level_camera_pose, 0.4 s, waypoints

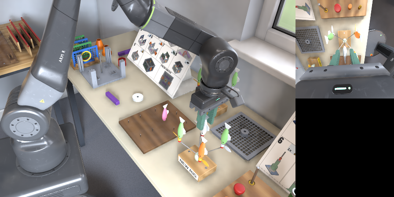R 177 566 577, 0 100 0, -81 0 -59, 32. Base. Camera 1548, 1 64 77, 100 -1 0
R544642394500600500419500441032 B500500500

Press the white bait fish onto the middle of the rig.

R544627394500600500419500441039
